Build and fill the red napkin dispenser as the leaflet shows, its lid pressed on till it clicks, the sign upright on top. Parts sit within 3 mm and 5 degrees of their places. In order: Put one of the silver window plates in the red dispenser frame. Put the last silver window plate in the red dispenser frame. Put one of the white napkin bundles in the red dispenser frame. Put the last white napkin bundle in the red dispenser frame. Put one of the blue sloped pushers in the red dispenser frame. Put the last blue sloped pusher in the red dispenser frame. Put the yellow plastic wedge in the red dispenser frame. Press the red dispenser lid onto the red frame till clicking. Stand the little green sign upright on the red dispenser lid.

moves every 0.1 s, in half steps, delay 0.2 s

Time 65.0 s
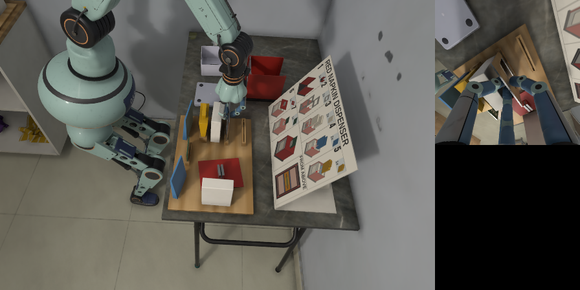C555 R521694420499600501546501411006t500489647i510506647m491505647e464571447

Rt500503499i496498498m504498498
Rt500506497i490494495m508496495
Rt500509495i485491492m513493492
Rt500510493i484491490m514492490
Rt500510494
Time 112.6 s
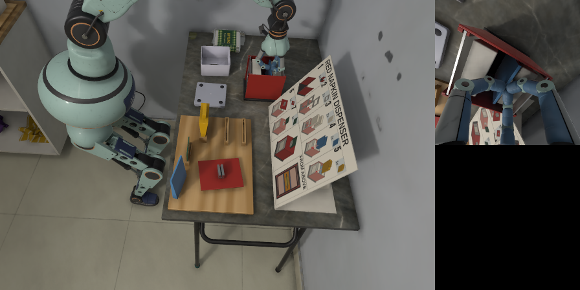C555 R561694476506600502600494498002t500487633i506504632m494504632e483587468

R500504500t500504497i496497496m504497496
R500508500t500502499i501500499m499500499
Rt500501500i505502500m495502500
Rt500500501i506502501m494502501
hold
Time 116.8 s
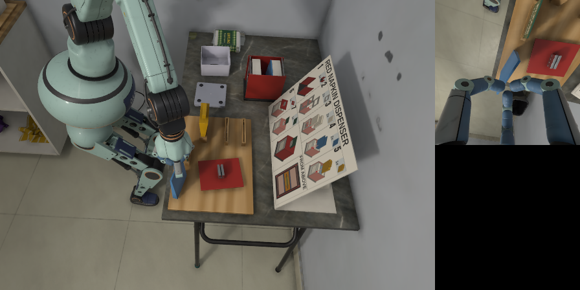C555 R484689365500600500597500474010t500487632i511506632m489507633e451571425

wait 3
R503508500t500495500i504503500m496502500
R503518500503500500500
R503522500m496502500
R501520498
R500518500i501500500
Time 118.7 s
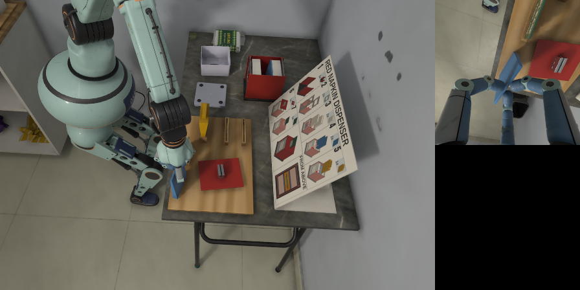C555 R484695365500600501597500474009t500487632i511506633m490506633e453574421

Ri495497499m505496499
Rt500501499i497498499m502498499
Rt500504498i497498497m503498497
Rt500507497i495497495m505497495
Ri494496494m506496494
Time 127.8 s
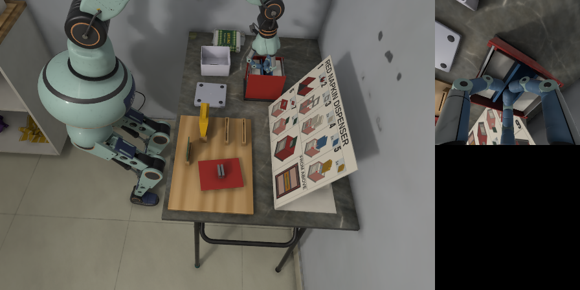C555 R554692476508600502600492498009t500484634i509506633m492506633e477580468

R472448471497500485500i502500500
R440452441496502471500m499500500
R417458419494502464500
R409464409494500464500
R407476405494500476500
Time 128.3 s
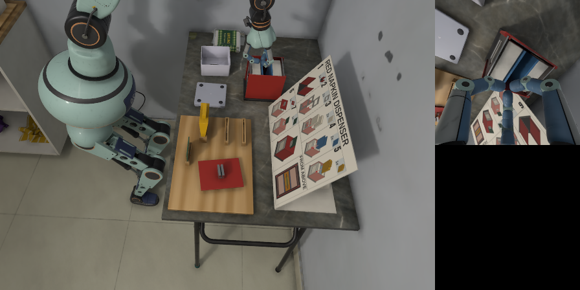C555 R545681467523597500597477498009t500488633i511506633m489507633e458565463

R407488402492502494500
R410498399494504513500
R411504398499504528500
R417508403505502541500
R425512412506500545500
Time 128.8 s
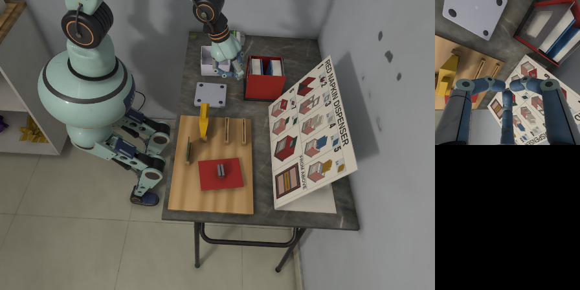C555 R518677437529596495596471498009t500488633i511506633m489507633e439557460

R439524430506500539500
R458540451505502528500
R478544473501502517500
R493536489
R500522497500500503500
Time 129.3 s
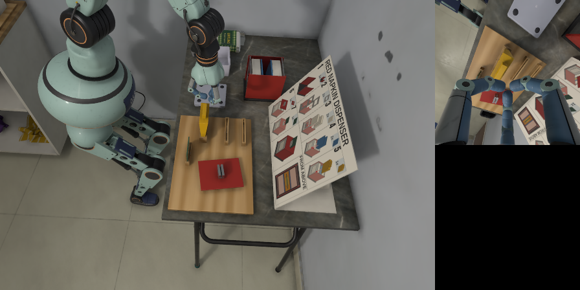C555 R503683421503600501600498496009t500488633i511506633m489507633e448561452

R498510499
hold
hold
hold
hold
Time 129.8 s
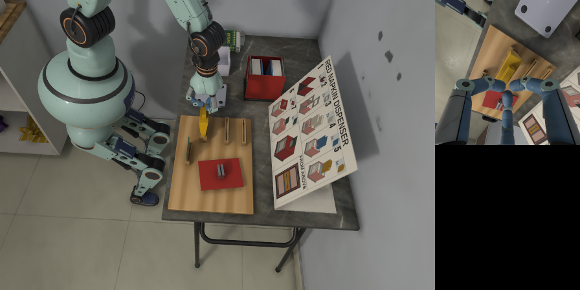C555 R503687421500600501600500497009t500488633i511506633m489507633e450562451

hold
R502508501t500493500i506503500m494503500
R500518503t500491500i507504500m493504500
R500522503
R500522500
R500518500t500499500
R500514500
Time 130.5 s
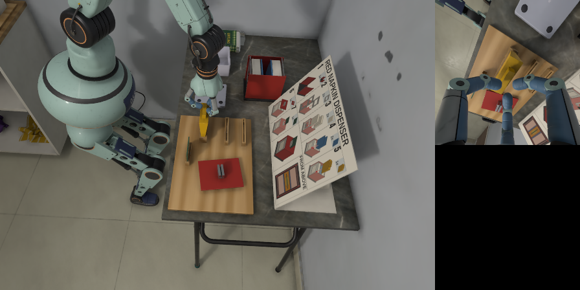C555 R503691421500600501600500496024t500479633i517510633m483510633e453564450

R500508500
R500504500
hold
hold
Rt500506500i495497500m505497500
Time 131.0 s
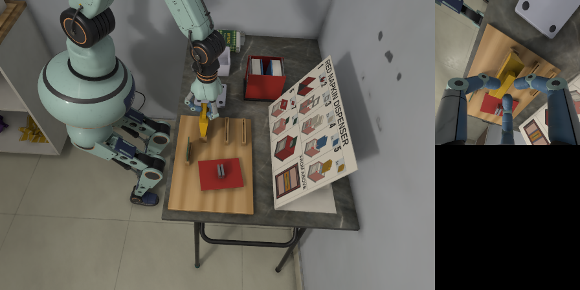C555 R503694421500600501600500496026t500479633i518510633m482510633e454565449

hold
hold
Rt500499499i499500499m505497499
Rt500499499m505497499
Rm505497499
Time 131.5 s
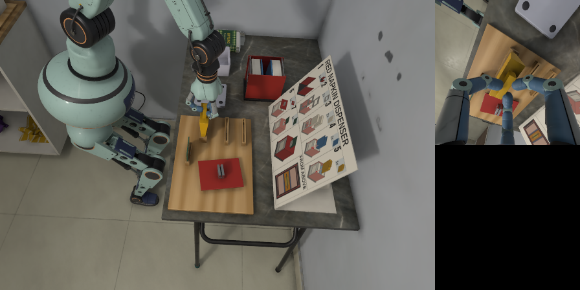C555 R503694421500600501600500496017t500483633i514508633m486508633e454564449

Rt500502499i497498499m502499499
Rt500506497i493496496m505496496
Rt500509495i489493493m508494492
Rt500509495i490494493m509493492
Rt500510495i493494495m508492493
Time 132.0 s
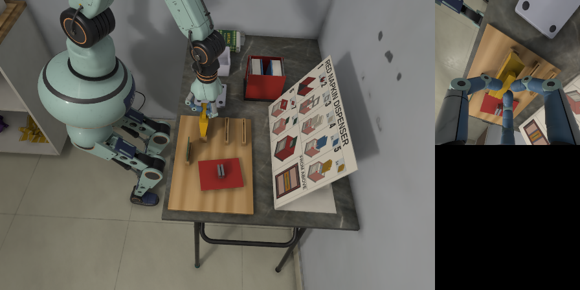C555 R503694421500600501600500496011t500483632i509507630m491507632e454564449

Ri496494496m505492495
Rt500510494i497493497
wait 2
R500488500i497492496m504491495
R500476500
R500464500
R500452500i498492496m503491495
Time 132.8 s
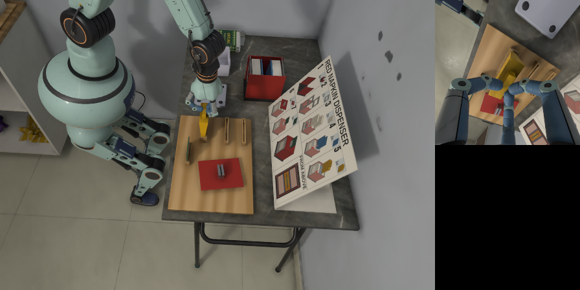C555 R503692421500600501600500497008t500483633i507507630m493507631e453563450

R503434503
R509422508
R529420527t500510493m502490496
R551422551i499491497
R565428566
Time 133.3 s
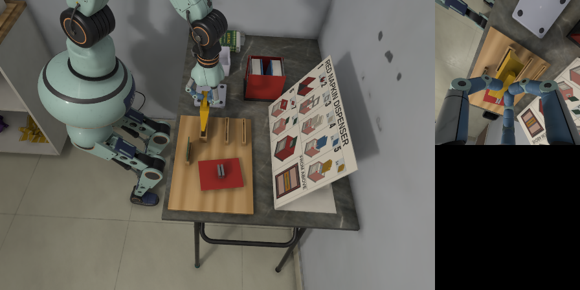C555 R505675422501600501600499496008t500483633i507507630m493507631e443559455

R574434571500500500500t500510494i494494494m507493493
R579446577
R583460581
R588476585501500498500
R588488588
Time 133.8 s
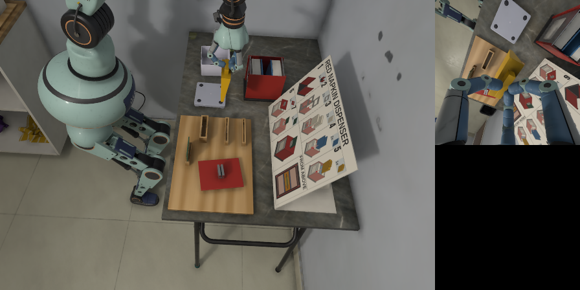C555 R523657442500600500600500497008t500483633i507507630m494507631e447560459

R586496587
R585500585503498497500
R579504577
R569508567
R554516551
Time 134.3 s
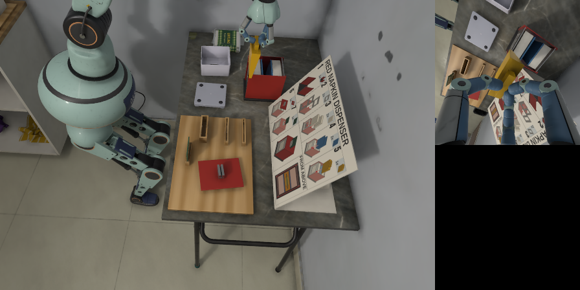C555 R547655465500600500600500497008t500483633i507507630m494507631e464569464

R540524539
R523526522500500497500
R508524509
R500514503
R500504500
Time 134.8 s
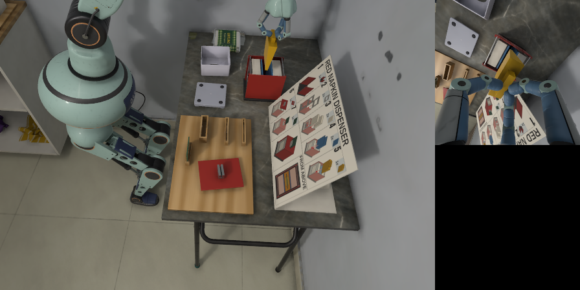C555 R558660476501600500600499497008t500483633i507507630m494507631e473576468

hold
hold
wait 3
R501512498503500497500
R501526498504500493500
R498544499
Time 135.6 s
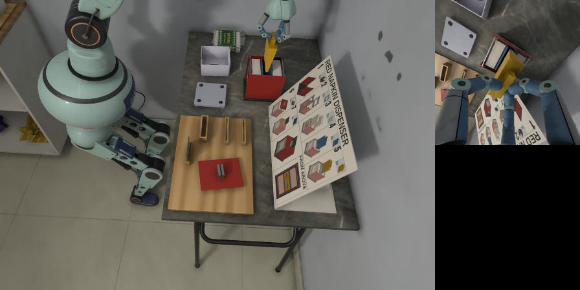C555 R558661476502600500600498497008t500483633i507507630m494507631e473576467

R498558499500498497500
R500566500
R500566500
R500562500
R500558500
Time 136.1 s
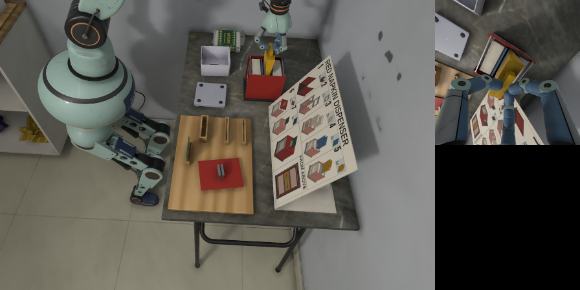C555 R558676476505600502600495498008t500483633i506507630m494507631e476579467

R500546500
R500534500
R499524502
R497520500
R498516499
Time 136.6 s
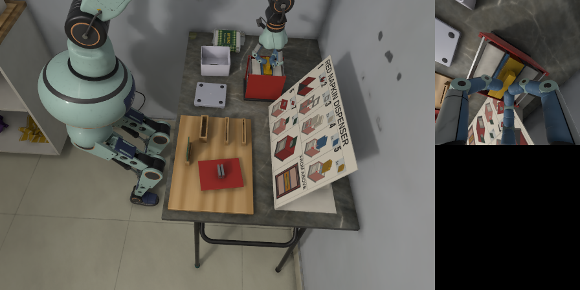C555 R558689476505600501600495498008t500483633i506507630m494507631e480583468

R500514500
R500508500
hold
hold
Rt500507496i496495496m505495495
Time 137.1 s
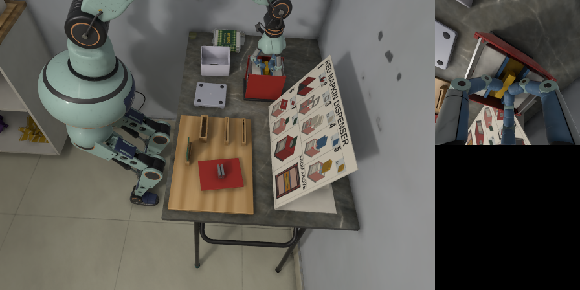C555 R558693476506600501600495498008t500483633i506507630m494507631e481584468

Rt500503499i499498499m502498499
Rt500499500i501501500m499501500
Rt500497500i503502500m497502500
Rt500496500m497502500
Ri502501500
Rt500501500i504501501m495502501
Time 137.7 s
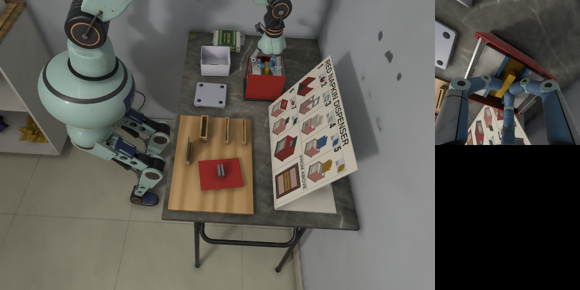C555 R558693476506600501600494498012t500481633i508508630m492508631e481584468

hold
hold
Ri502500501m498500500
Rt500501500i502500501m498499501
Ri502500501m498499501
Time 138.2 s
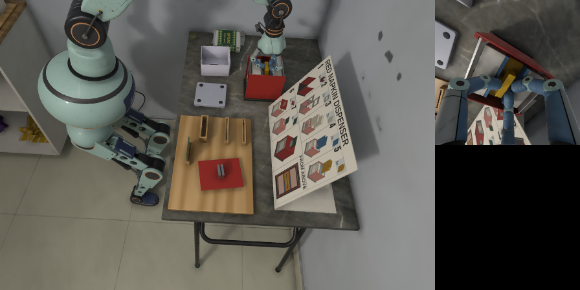C555 R558693476506600501600495498018t500481633i513509631m487510632e481584468

Ri502500501
R500494500i502500501m498500500
R500488500m499500500
R500482500
R500478500
R502472501
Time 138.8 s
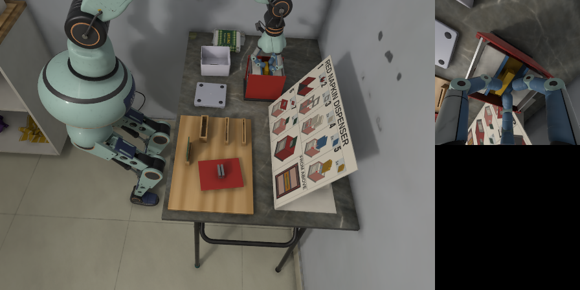C555 R558690476506600501600494498020t500482633i515509633m485509632e480583468

R500468500
R500472500
R500480500
R500490500
hold
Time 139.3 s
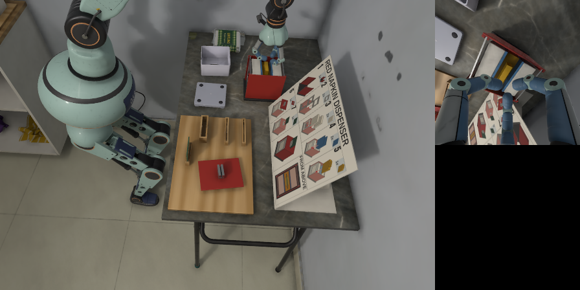C555 R558683476506600502600494498020t500482633i515509633m485509632e477580468

hold
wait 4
R493498484500500494500t500492500i507504500m493504500
R483496462498500487500
R469492437496498480500
R460490414492496475500
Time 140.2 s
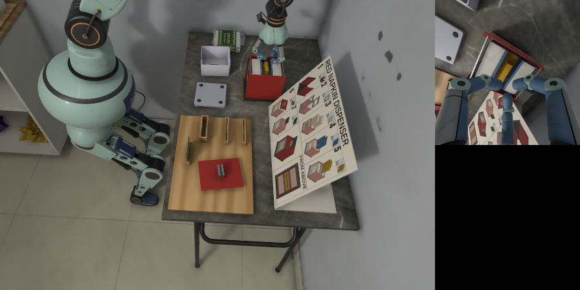C555 R557682474509600501600491498026t500478633i518510633m482510632e474577466

R453488394491496471500
R447488384490496468500
R445490380489496472500
R448494379489496482500
R449498378487496494500
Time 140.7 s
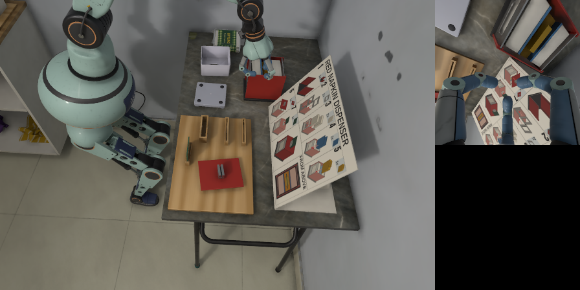C555 R546680447534594495594466503036t500474633i522513633m478513632e457565458

R450502376487498502500
R452512378494498513500
R452524378499496523500
R455534380504496529500
R456540381508496533500
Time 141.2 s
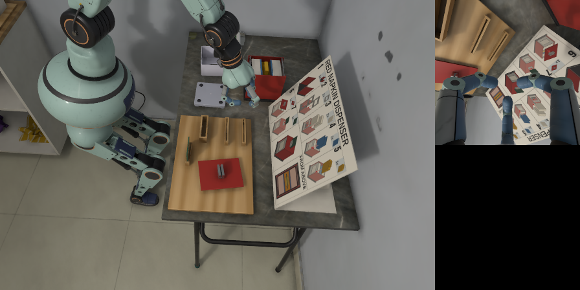C555 R532681413534593489594467509036t500474633i522513633m478513632e454565449

R458544386510496535500
R460546390511496533500
R469554416509498526500
R478564442506498518500
R491564471
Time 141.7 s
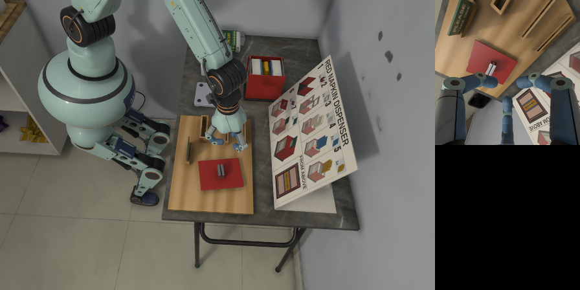C555 R520692382506600499599494512036t500474633i522513633m478513633e466579428

R498560490
R500546500499500502500
R499532502
R499516502
hold
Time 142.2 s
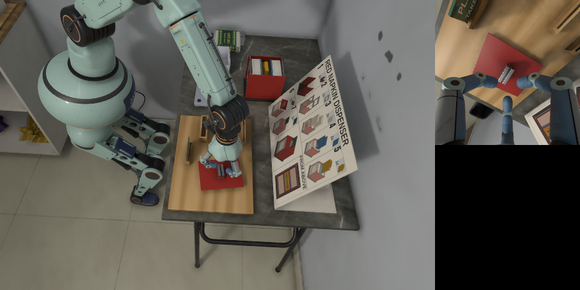C555 R518708377500600501599500513036t500474633i522513633m478513633e471588422

R502500501
hold
hold
hold
hold
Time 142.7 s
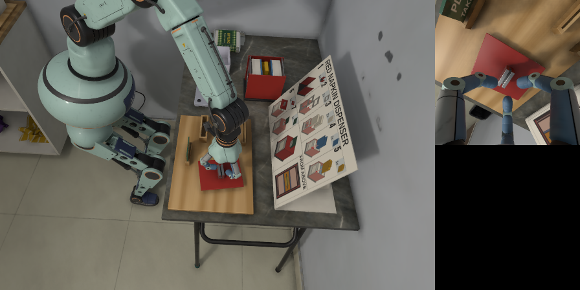C555 R518709377500600501599500513036t500474633i522513633m478513633e471588422

R500508500
R502518501500500497500
R502524501
R499526502
R499526502
R500524500
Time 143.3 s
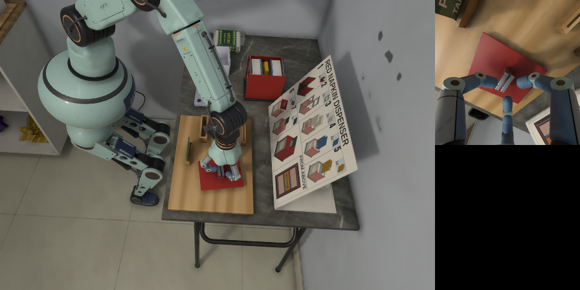C555 R518714377501600501599499513036t500474633i522513633m478513633e472591421

R500520500
R500516500
R500508500
hold
R500500500
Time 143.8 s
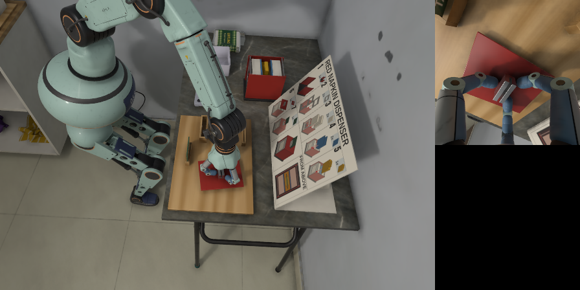C555 R518719377501600501599499513036t500474633i522513633m478513633e474593419

hold
Rt500507500i496497500m504497500
hold
Ri496498500
Rt500499500i495498500m504498500
Rt500500499i498499499m502499499
Rt500503497i495497497m505497497
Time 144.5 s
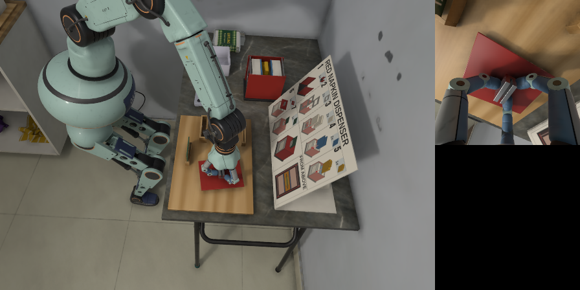C555 R518719377501600501599499512027t500479633i518511633m481511633e474593419

Rt500507496i494495495m507495495
Ri494495495m507495495
Rt500508496i494495496
Ri495495497m504495497
hold
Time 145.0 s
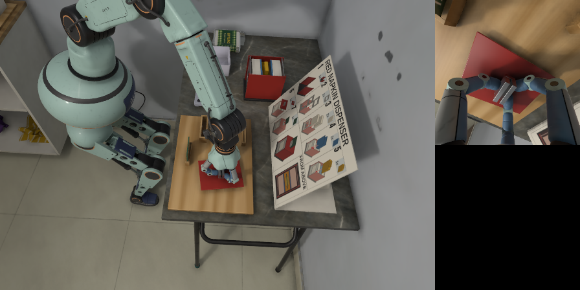C555 R518719377501600501599499512020t500479632i514510631m486510630e474593419

Ri497494498m503494498
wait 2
R500490500
R500478500i498493497m502493497
R500462500i495495496m505495496
R500450500
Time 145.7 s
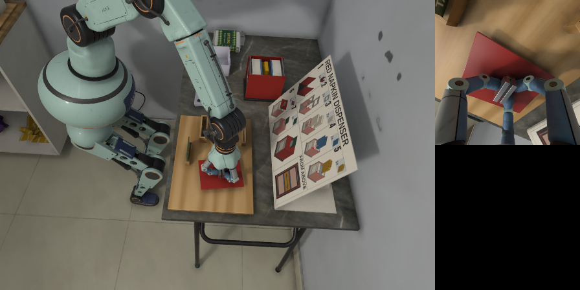C555 R518716377501600501599499513020t500480632i513509631m486509631e473592420

R502434504
R505426512
R518426544
R530430576502504501500
R539436593
